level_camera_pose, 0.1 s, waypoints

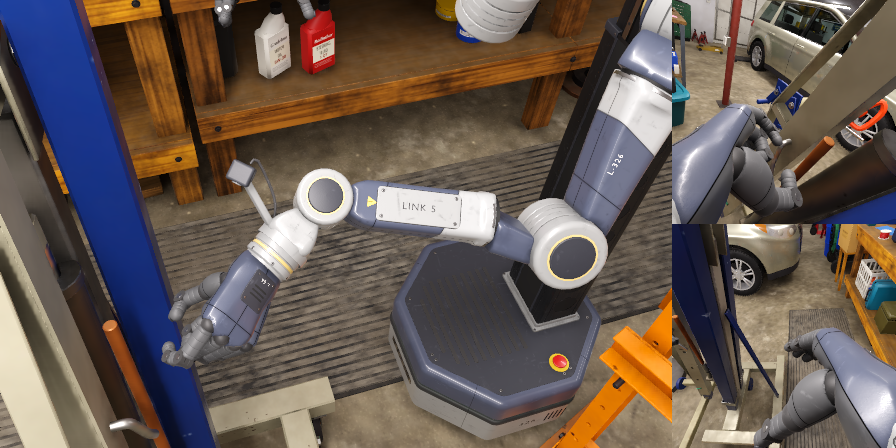R -97 506 779, 6 76 -64, -100 5 -4, 96, tips 15 -12 123, 21 106 124, 4 106 125, -13 107 122, -28 104 102. L -193 642 350, -84 53 -13, -4 18 98, 19, tips 17 -23 106, 17 -71 108, 6 -44 74, -10 -40 66, -22 -39 60. Camera 1658, 0 78 62, 100 0 0
R476626445506576436400505496096t500500500i500500500m500500500r500500500l500500500 L452660337416553487496518598019t500500500i500500500m500500500r500500500l500500500

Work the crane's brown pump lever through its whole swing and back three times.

R476627445 L450661337416553488497518598018m500500501r500500499
